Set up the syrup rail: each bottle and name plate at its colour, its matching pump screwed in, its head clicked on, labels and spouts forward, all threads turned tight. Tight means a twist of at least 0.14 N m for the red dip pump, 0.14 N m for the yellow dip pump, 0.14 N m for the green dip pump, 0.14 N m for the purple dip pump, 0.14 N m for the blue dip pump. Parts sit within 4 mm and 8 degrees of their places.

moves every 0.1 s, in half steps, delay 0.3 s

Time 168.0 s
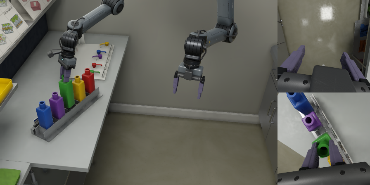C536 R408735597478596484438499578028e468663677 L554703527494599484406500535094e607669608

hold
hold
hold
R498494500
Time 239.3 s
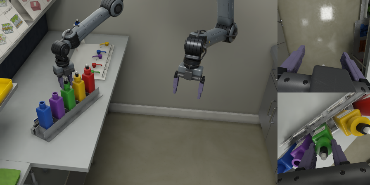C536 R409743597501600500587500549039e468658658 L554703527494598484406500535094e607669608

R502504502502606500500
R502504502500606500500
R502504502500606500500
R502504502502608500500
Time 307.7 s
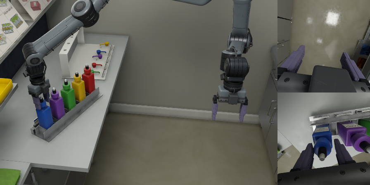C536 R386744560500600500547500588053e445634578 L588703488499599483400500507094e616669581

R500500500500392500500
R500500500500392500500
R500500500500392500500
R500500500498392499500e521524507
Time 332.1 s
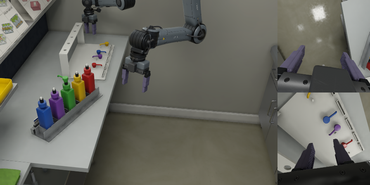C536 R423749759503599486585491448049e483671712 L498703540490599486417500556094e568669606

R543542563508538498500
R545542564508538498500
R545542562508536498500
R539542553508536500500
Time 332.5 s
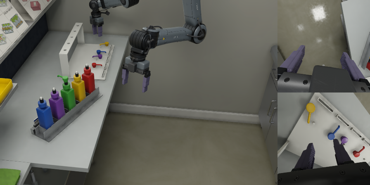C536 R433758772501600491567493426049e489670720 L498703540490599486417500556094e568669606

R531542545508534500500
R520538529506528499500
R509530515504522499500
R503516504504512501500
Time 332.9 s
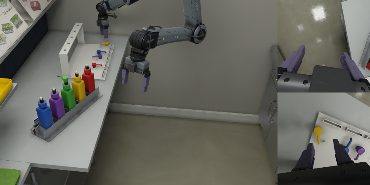C536 R442768786500600496543497410049e490668727 L498703540490599486417500556094e568669606

hold
R500500498500500500500
R498500500
hold
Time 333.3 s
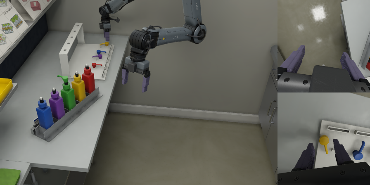C536 R445774790500600500527500404049e488668730 L498703540490599486417500556094e569669606

R500504500
R498520498500498500500
R495536497500496500500
R495540497
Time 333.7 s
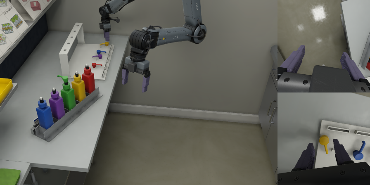C536 R445774790500600500527500404049e488668730 L498703540490599486417500556094e569669606

R498538500
R500530500
R500518500
R502508500
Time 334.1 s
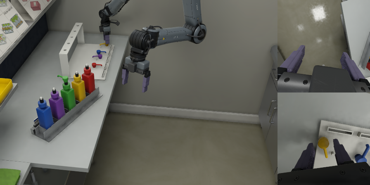C536 R444781789500600500529500404049e484666735 L498703540490599486417500556094e569669606

hold
hold
R500500500500500500460
R500500500500500500460
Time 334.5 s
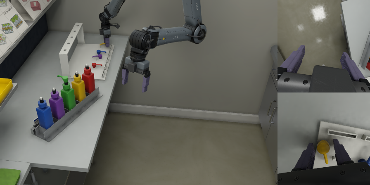C536 R444785789500600500529500404049e479665739 L498703540490599486417500556094e568669606

R500500500500500500460
hold
hold
R500500500500500500462
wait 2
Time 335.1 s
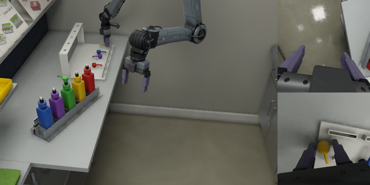C536 R444785789500600500529500404038e479665739 L498703540490599486417500556094e569669606

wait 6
R500500498
hold
hold
hold
hold
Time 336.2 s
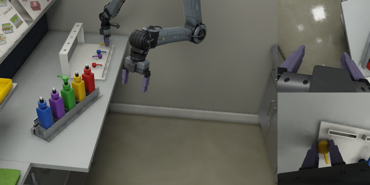C536 R444785789500600500529500404029e479665739 L498703540490599486417500556094e569669606

R498500500e505496513
Re507490525
Re505488527
R502500498500500500500e502486528
Re498486529
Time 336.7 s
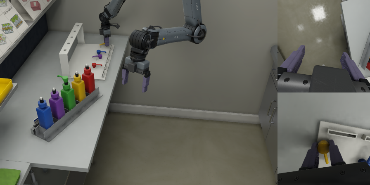C536 R444785789500600500529500404029e480664740 L498703540490599486417500556094e569669606

Re493486528
Re491486526
Re489486525
R500500500e490488522
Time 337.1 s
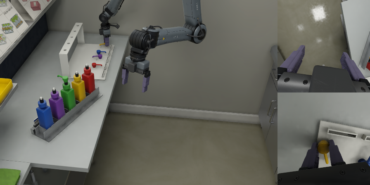C536 R444785789500600500529500404029e480662746 L498703540490599486417500556094e568668606

R500486498500502500500e520492518
R498466492500506500500
R497456466500510500500
R492454436500514500500
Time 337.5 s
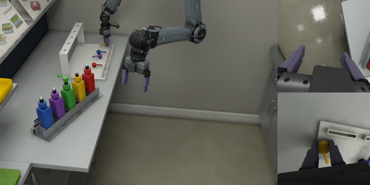C536 R444785789500600500529500404029e479659751 L498703540490599486417500556094e568669606

R487458415498516500500
R486462407498514500500
R485466403500514500500
R484470399500512500500
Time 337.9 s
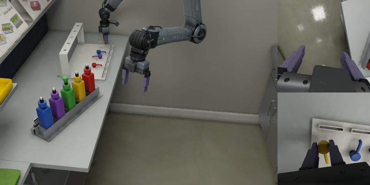C536 R443777782500600501522501402029e495660749 L498703540490599486417500556094e569668606

R486472399500512500500
R486470401500512500500
R485470401500512500500
R485470401500512500500
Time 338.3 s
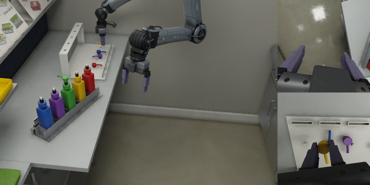C536 R440769760500600500512500401029e507663738 L498703540490598486417500556094e569668606

R485470401500512500500
R487468403500510500500
R485468403500510500500
R486468401498512500500
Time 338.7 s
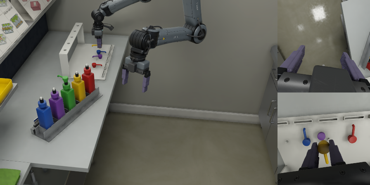C536 R437762738500600500502500400029e513664727 L498703540490598486417500556094e569668606

R486468401498512500500
R486470401500512500500
R485470403500512500500
R485470401500512500500
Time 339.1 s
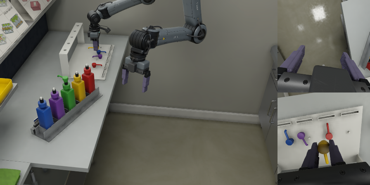C536 R434755717500600500494500400029e516665720 L498703540490598486417500556094e569668606

R484470399500512500500
R486470401500512500500
R486470401498512500500
R486472401500512500500
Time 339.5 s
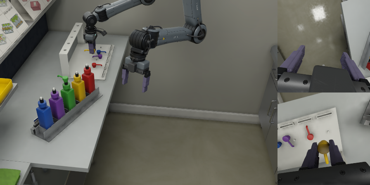C536 R431748694500600500484500401029e513666719 L498703540490599486417500556094e569668606

R485470401500512500500
R485470401500512498500
R486470401498512498500
R486468399498510500500
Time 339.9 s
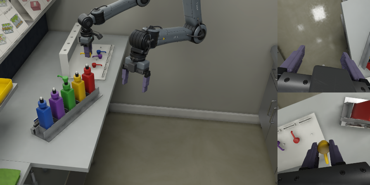C536 R428742672500600501475501403029e503668719 L498703540490599486417500556094e569668606

R486468401500510500500
R487468403500512500500
R486470401500512500500
R486472401500512500500
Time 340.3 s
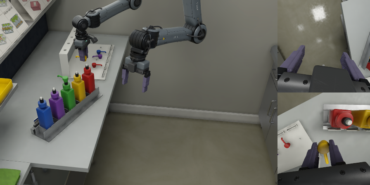C536 R425735650500600500467500406029e491670711 L498703540490598486417500556094e569668606

R486478407498514500500
R490488418498514500500
R493500444500512500500
R496510470500510500500
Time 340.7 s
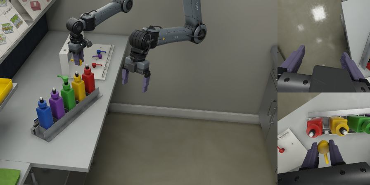C536 R422728629500600501458501409029e478670698 L498703540490598486417500556094e569668606

R500510488500506500500
hold
R498500500
hold
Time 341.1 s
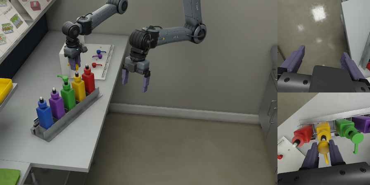C536 R420728616501600501449501414029e473667688 L498703540490598486417500556094e569668606

hold
hold
R503508504498502500500
R503514505
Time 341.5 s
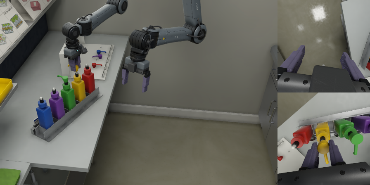C536 R420728615500600500449501414029e473667688 L498703540490599486417500556094e569668606

R503518504
R500518500
R500518500
R502522500
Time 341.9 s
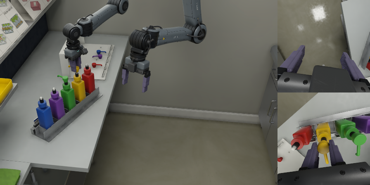C536 R420730616500600500448500415029e474667688 L498703540490599486417500556094e569668606

R502524500
R504526501
R504520501
hold
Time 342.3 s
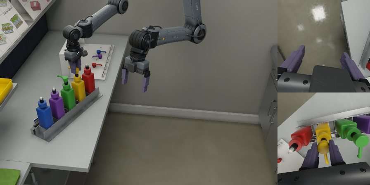C536 R420733616500600500448500415029e474667688 L498703540490598486417500556094e569668606

R505514503
R505506503
R504500501
R504494499
R502490500
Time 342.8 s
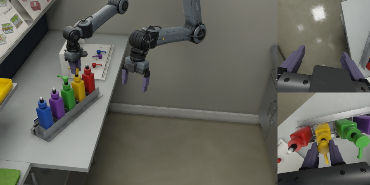C536 R420733616500600500448500415029e474667687 L498703540490599486417500556094e569668606

R498488500
hold
hold
hold
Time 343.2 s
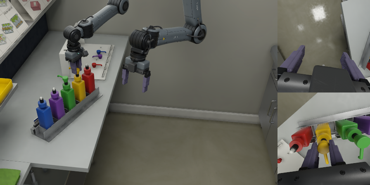C536 R421733616500600500448500415029e474668688 L498703540490599486417500556094e569669606

R500502498
R500508498
R500506500
R500504500500500500516
hold
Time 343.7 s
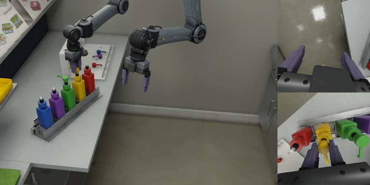C536 R420733616500600500448500415029e474667688 L498703540490599486417500556094e569668606

hold
hold
hold
hold
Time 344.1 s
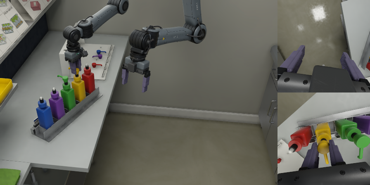C536 R420733616500600499448500415029e474667688 L498703540490599486417500556094e569668606

R500498502
R500480502
R501460506500500500504
R501460526500498500500
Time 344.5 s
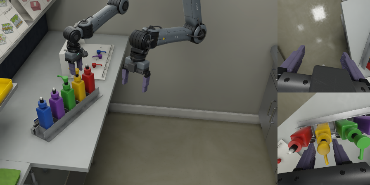C536 R420734616500600500448500415045e474667687 L498703540490599486417500556094e569668606

R502476553500496500500
R505498578500494500500
R509514596
R510528602502496500500
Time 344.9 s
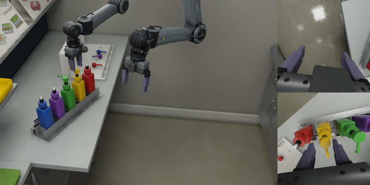C536 R420727618500600499448499414049e475668691 L498703540490598486417500556094e568668606

R507536598502496500500
R507544597500496500500
R508548594500496500500
R510550592500496500500
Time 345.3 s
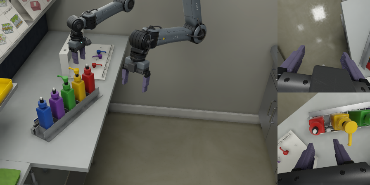C536 R422729638500600499451500413049e483671705 L498703540490599486417500556094e568668606

R508550590500496500500
R510552590
R510552592502496500500e536494519
R508550592502496502500
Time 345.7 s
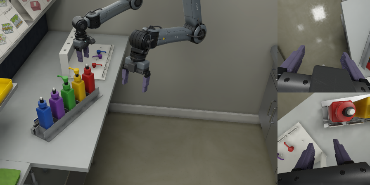C536 R424739659500600499454499411049e495670713 L498703540490599486417500556094e568668606

R506550595500496502500
R510550592500496500500
R510548592500496500500
R508548592500496500500
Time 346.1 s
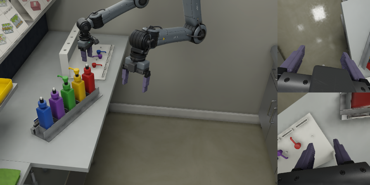C536 R426751679500600500457500410049e504669716 L498703540490599486417500556094e568669606

R508550590
R506550580500496500500
R505550566
R504542540500498502500
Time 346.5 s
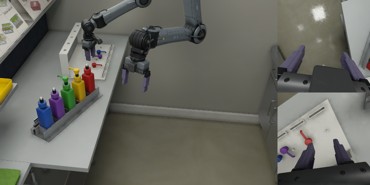C536 R428762700501600500460500408049e507668716 L498703540490599486417500556094e569669606

R502530518500498502500
R501514506
hold
R500500500
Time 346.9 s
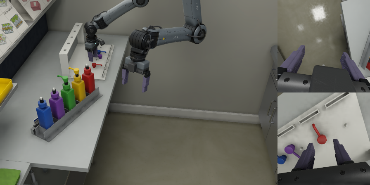C536 R429773714500600499462499408049e504668719 L498703540490599486417500556094e569669606

hold
R498502498
R498518500
R498536502502500500500
R500540502
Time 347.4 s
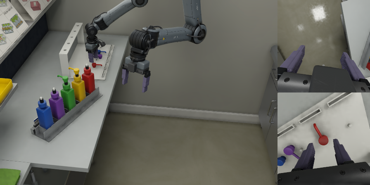C536 R429774715500600499462499407049e503668719 L498703540490599486417500556094e569669606

R500538500
R500530500
R500518500
R500508500
